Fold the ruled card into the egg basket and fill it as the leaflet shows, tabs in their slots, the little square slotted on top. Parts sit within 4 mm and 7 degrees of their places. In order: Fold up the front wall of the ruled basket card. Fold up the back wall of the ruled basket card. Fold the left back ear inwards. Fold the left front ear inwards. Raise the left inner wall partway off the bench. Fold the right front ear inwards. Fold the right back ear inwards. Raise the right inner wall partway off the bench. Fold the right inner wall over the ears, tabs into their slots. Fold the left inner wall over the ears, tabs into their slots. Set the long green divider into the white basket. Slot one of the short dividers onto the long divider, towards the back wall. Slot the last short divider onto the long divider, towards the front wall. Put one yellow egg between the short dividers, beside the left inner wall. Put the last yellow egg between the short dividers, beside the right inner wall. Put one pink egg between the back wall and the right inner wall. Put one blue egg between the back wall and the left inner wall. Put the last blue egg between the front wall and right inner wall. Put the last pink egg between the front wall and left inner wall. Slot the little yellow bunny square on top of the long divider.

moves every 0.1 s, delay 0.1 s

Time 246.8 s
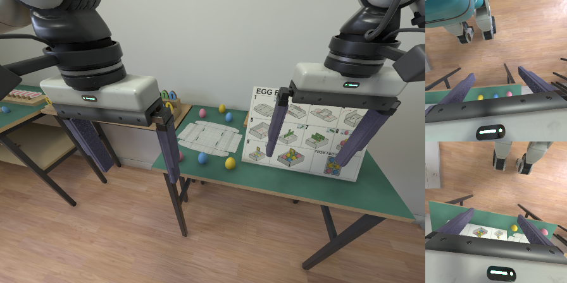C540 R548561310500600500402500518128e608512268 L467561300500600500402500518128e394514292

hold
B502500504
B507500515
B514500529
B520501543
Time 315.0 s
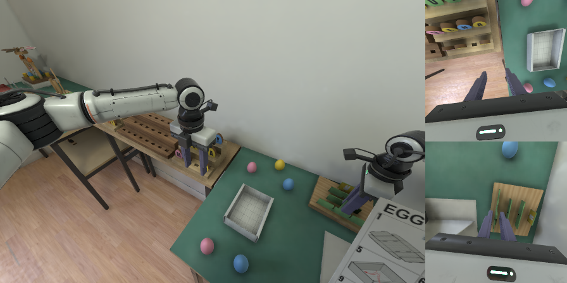C540 R609627317500600500562500579021e628533249 L486608341499600500585500447054e419539310

hold
R500500499500500501480
hold
hold
hold
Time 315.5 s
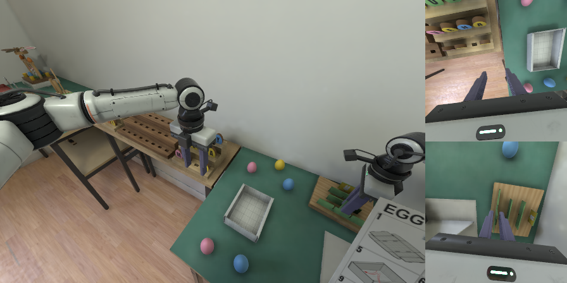C540 R609627316500600500562500579003e628533249 L486608341499600500585500447054e419539310

R499500500
R494500497
R489500495
R489500495
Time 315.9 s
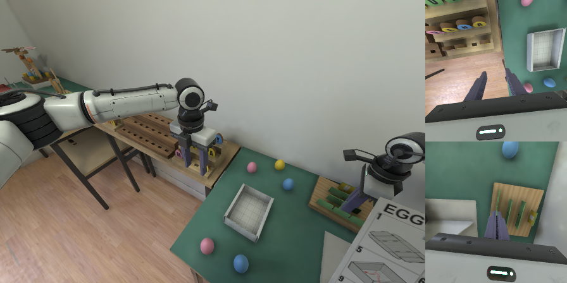C540 R607627316500600500562500579002e628533248 L486608341499600500585500447054e418539310

R492500496
hold
R499500499500500500500
hold
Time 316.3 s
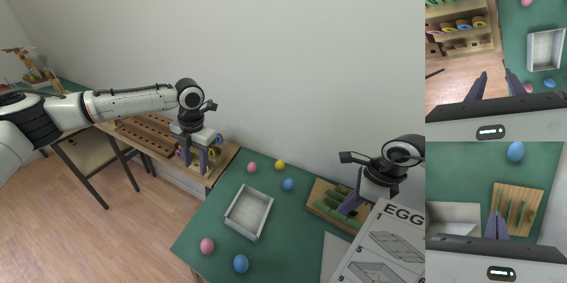C540 R605627314500600500562500579002e629533248 L486608341499600500585500447054e419539310

hold
R499486500499503500500
R496473500499507500500
R482468502500514500500e498484500
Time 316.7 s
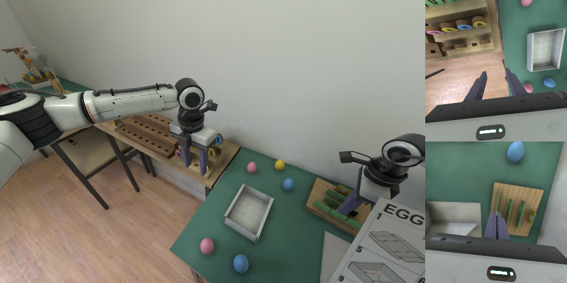C540 R604625314500600500563500578002e629532248 L486608341499600500585500447054e418539310

R468472502500521500500e493484509
R456483504500524500500e488487518
R449496504500524500500
R446502504500524500500
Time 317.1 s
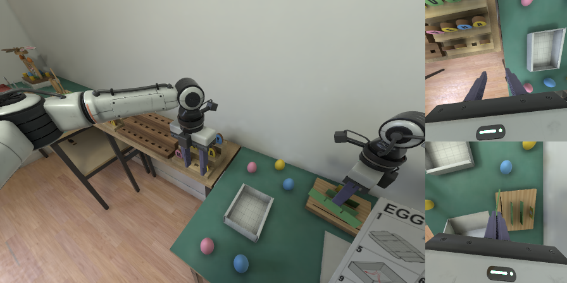C540 R589614316500600500585500553002e624525254 L486608341499600500585500447054e419539310

R446502504500525501500
R446502504500525501500
R446503504500525501500
R446502504500525500500e469494529
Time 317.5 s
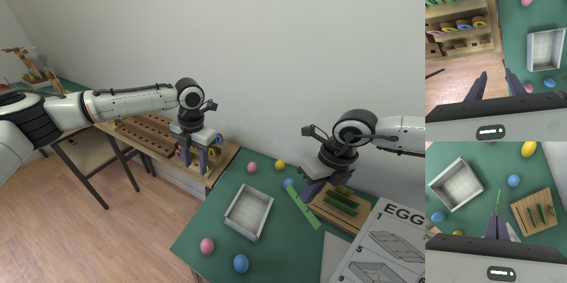C540 R565615317500600500598500519002e613524267 L486608341499600500585500447054e419539310

R447502504500524500500e466494528
R447502505501524501500e465497526
R449502504501524501500
R459502503500519501500
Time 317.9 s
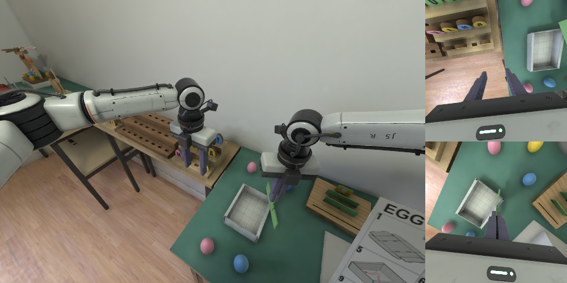C540 R542616319500600500599500483002e598523279 L486608341499600500585500447054e419539310

R472501502500513500500
R486500502500507500500
hold
R500500500
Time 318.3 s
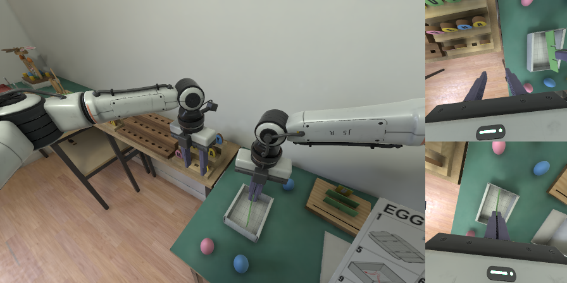C540 R532617320500600500594499467002e591523282 L486608341499600500585500447054e419540310

hold
hold
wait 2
R501499501
hold
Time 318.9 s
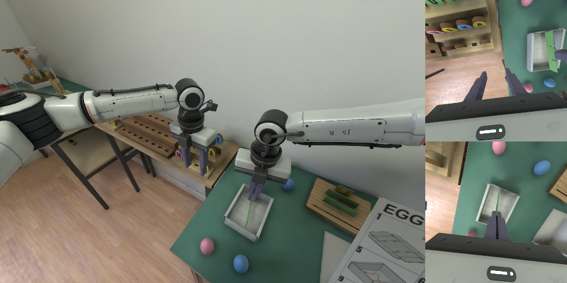C540 R532616320500600500594500467002e592523282 L486608341499600500585500447054e419540310

hold
hold
R500507500501500500500
R500513500501502500500
R501515499500508501500
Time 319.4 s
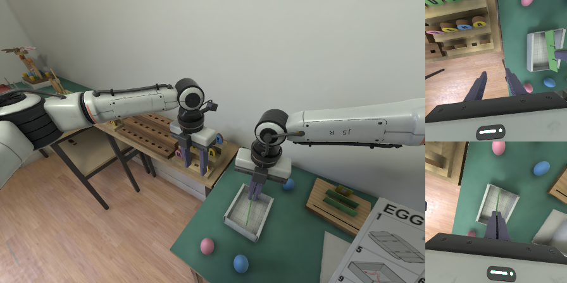C540 R532618320500600500594500466002e591524283 L486608341499600500585500447054e419540310

R501514499500514501500
R501515500500515500500
R500516500500512500500
R499515500500507500500
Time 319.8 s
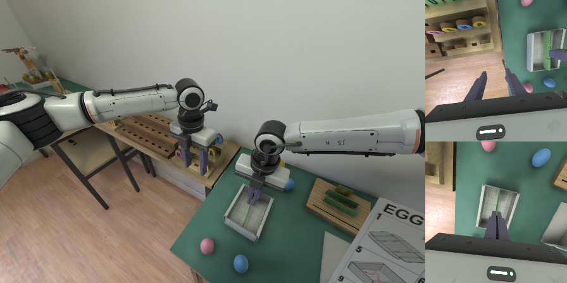C540 R532625320500600500586500449002e591527283 L486608341499600500585500447054e419539310

R500512500
R500509500
R500506500
hold
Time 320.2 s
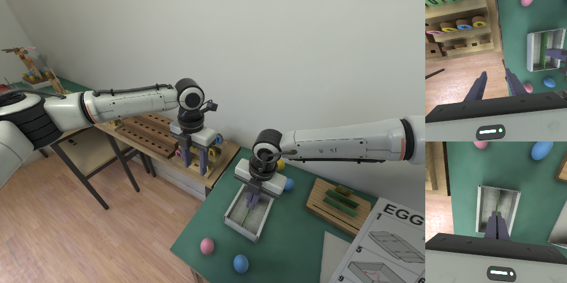C540 R532629320500600500584500446002e590530284 L486608341499600500585500447054e419539310

R500503500500500500500
hold
hold
R500502500
R500501500500500500512
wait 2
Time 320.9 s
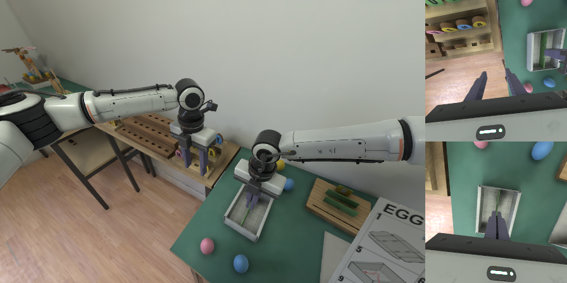C540 R532629320500600500584500446014e590530284 L486608341499600500585500447054e419540310

R500500500
R500497500
R500486500
R501474500500499500506
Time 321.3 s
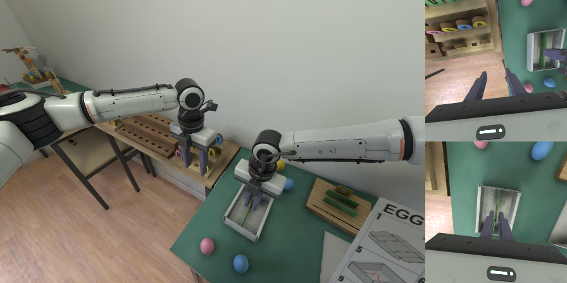C540 R532627320500600500584500446014e591528284 L486608341499600500585500447054e419539310

R504462500500493500500
R511458500500487500500
R527472499500481500500e522484484
R541490499500478500500
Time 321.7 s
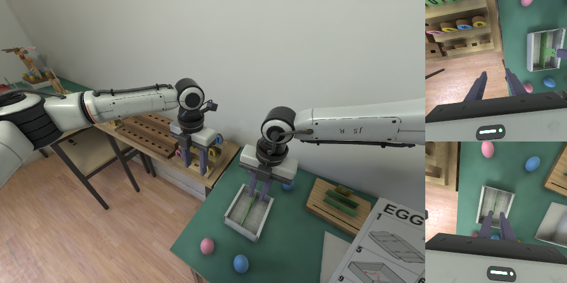C540 R538612320500600501592501462020e597520279 L486608341499600500585500447054e419539310

R549503499499477500500
R550510499499476500500
R550512499500476499500
R549511499500476499500
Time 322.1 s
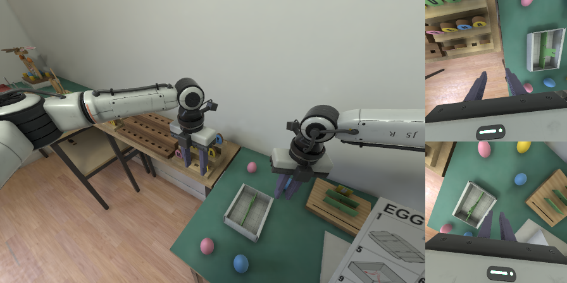C540 R559615319499600501600501496020e611523269 L486608341499600500585500447054e418539310

R549511499500476499500
R550512499500476500500
R550511500500476500500e519507478
R550511500500476499500e516507480
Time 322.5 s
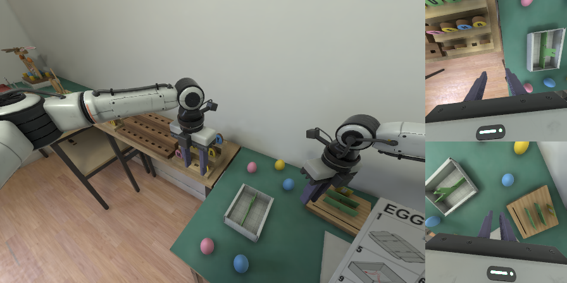C540 R581620319499600500595501532020e621528259 L486608341499600500585500447054e418539310

R549511500500475499500e514507481
R549511499500475500500e512507483
R549511499500476500500
R548510499501477499500
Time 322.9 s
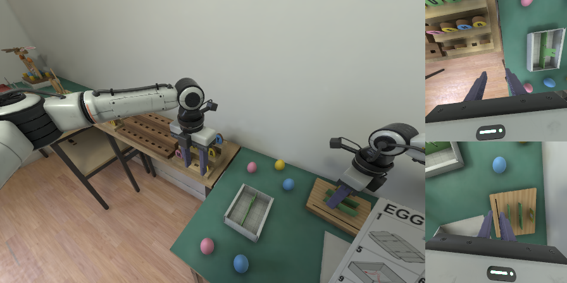C540 R603625319499600500577501564020e626531252 L486608341499600500585500447054e418539310

R538508500501481499500
R526505500500487499500
R513503500500493499500
hold
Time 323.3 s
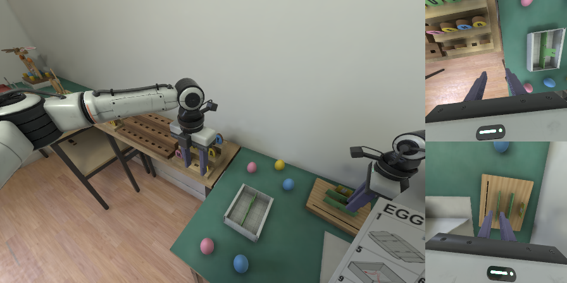C540 R615627318500600500562500578020e628534249 L486608341499600500585500447054e418539310

hold
hold
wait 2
R499500501
hold
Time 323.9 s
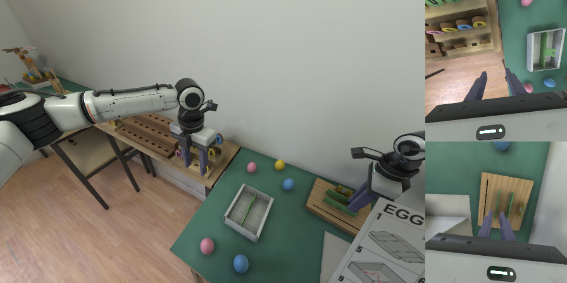C540 R615627319500600501562499578020e628534249 L486608341499600500585500447054e419539310

hold
hold
R500510499
R500518499499501500500
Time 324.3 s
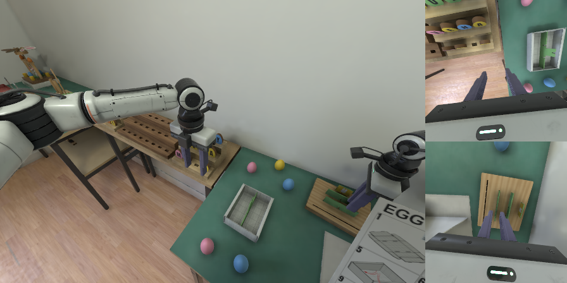C540 R615629319500600501562499578020e628534249 L486608341499600500585500447054e419539310

R501518499
R501512499
R500506499
hold
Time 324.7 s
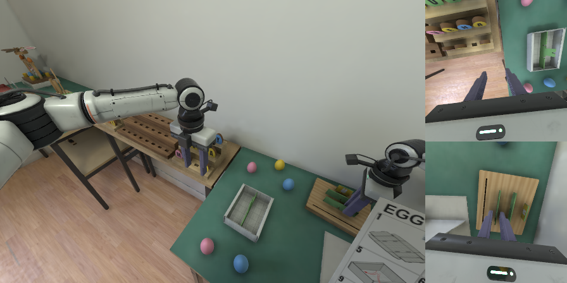C540 R615634318500600500563500578020e627537251 L486608341499600500585500447054e419539310

hold
R500500500500500501480
hold
R500500500500500500500
hold
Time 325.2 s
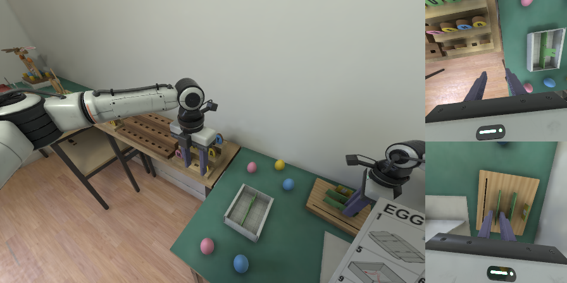C540 R615634318499600500563501578020e627537251 L486608341499600500585500447054e419539310

hold
hold
R500498500
R500488500
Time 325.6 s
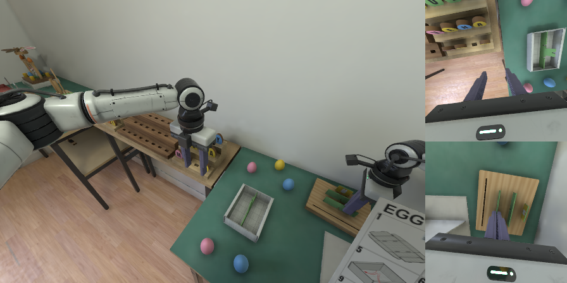C540 R615634318500600500563500578002e627537251 L486608341499600500585500447054e419539310

R497476500500499500500
R486470501500496500500
R474470502500494500500e497483503
R463481502500493500500e494487509
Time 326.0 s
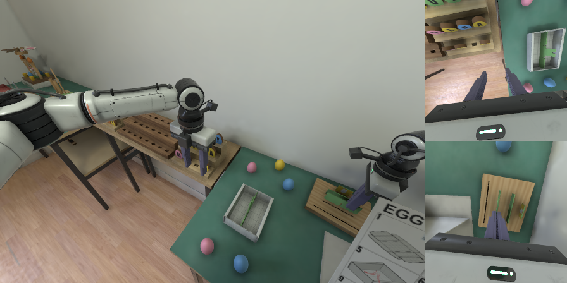C540 R611624319500600500560500580002e628531250 L486608341499600500585500447054e418539310

R456494503500493500500
R453502503499494500500
R451503503500494501500
R451502503500493501500
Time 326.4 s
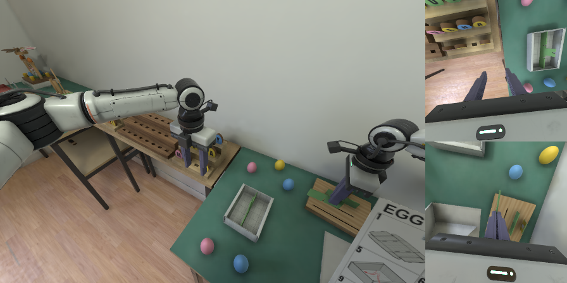C540 R592621320500600500552500586002e623530257 L486608341499600500585500447054e419539310

R452502503500493500500
R452502503500493500500e480498524
R452502503500494501500e478498524
R452502503500494501500e476497523
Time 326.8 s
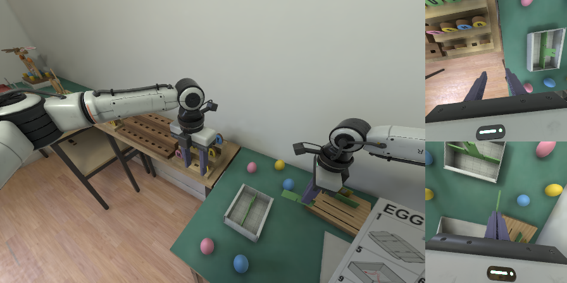C540 R571622321500600500542500591002e614530268 L486608341499600500585500447054e419540310

R452502503500493500500e474499523
R452502503500493500500
R454502503500494501500
R464502502500495501500
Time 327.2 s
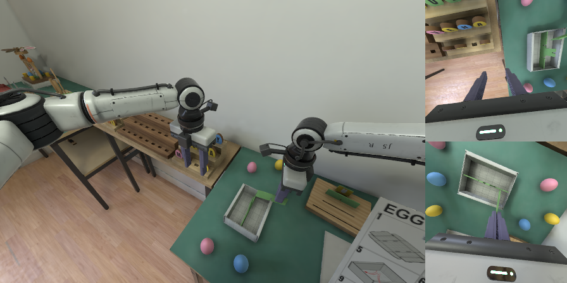C540 R550623322500600499533501594002e602530278 L486608341499600500585500447054e419539310

R475501502501496501500
R488500501
R496500500
hold
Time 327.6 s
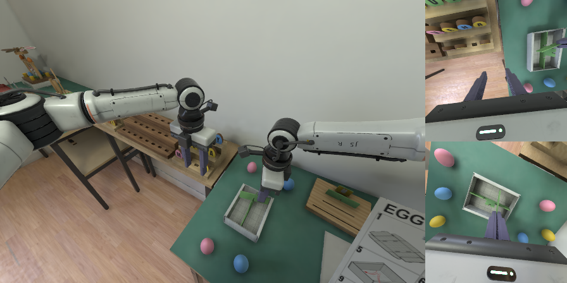C540 R540623323499600500529500596002e598530280 L486608341499600500585500447054e419539310

hold
hold
hold
R501500500
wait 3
R500505501500500499500
R500509502500501499500
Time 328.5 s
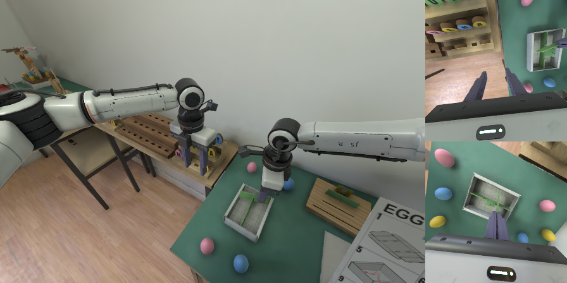C540 R541624323499600500529500596002e597531281 L486608341499600500585500447054e419539310

R500509500500508499500
R499505498500515500500
R498503497500518500500
R499505497500517500500
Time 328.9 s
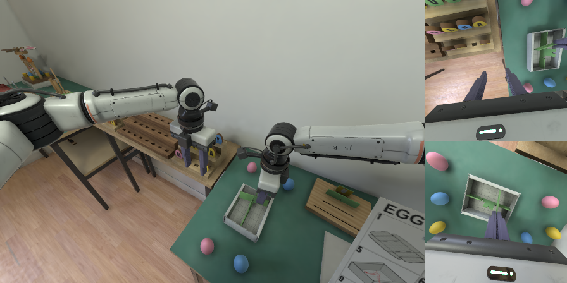C540 R540627323500600500543500590002e597532281 L486608341499600500585500447054e419539310

R499510498500510500500
R500513499
R500514500
R500514500
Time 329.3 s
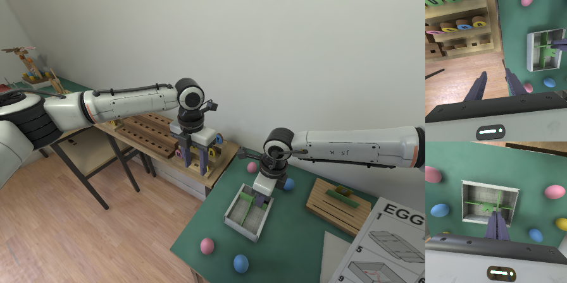C540 R540631322500600500554500584002e596535282 L486608341499600500585500447054e419539310

R500513500
R500512500e496502502
R500507500e498500501
hold
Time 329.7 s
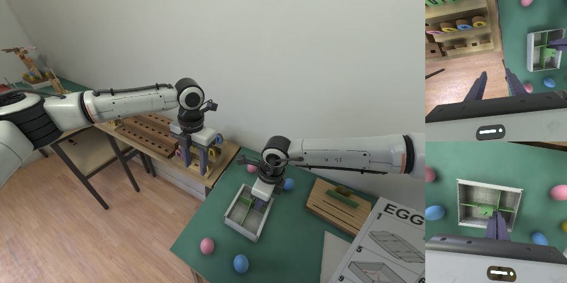C540 R540636322500600500554500584002e595536282 L486608341499600500585500447054e419539310

hold
hold
R500502499
R500501499499500500512
hold
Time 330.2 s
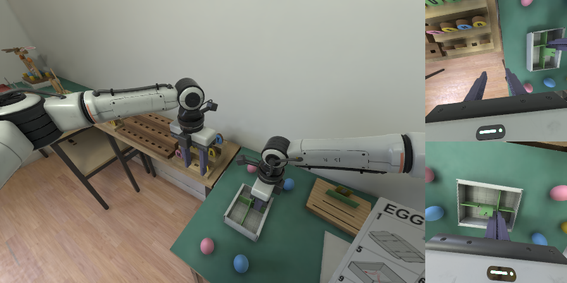C540 R540636322500600500554500584002e595536282 L486608341499600500585500447054e419539310

hold
hold
R500497500
R501486500
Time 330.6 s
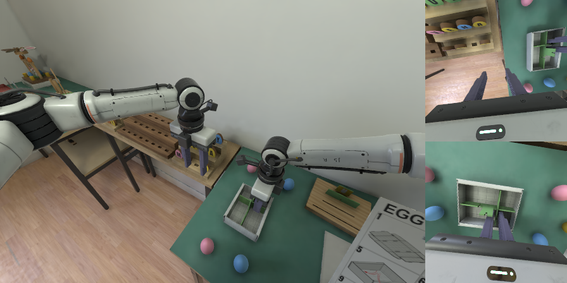C540 R540636322500600499554500584014e595536282 L486608341499600500585500447054e419539310

R503474500500501500506
R514468501
R529469502500502500500
R542481502500502500500
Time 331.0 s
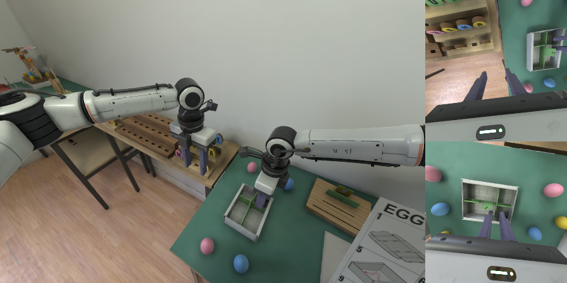C540 R544625322500600500555500584020e601530278 L486608341499600500585500447054e419539310

R549495502500502500500
R552503502
R553505503500502500500
R553505502e520502481
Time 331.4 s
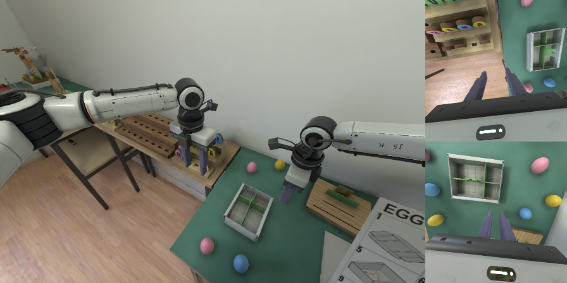C540 R563623323500600500557500582020e611530271 L486608341499600500585500447054e418539310

R552504502500502499500e517500482
R552503503500502499500
R552504503500502499500
R552504503500502500500
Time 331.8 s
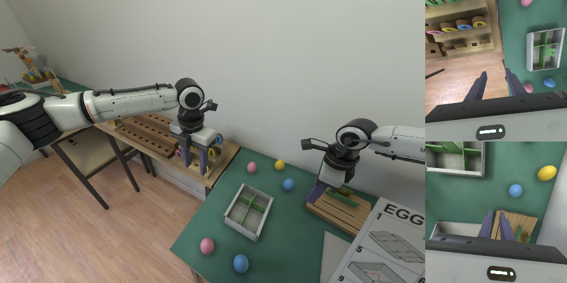C540 R589625324500600500559500580020e621531261 L486608341499600500585500447054e419539310

R552504503500502500500
R553504503500502499500
R550504502500502499500
R540503502
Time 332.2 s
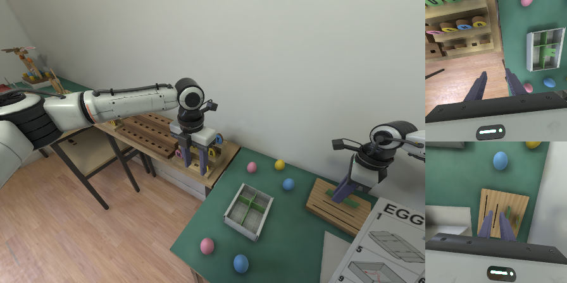C540 R612626326500600500562500579020e624535256 L486608341499600500585500447054e418539310

R528501502
R514500501
hold
hold
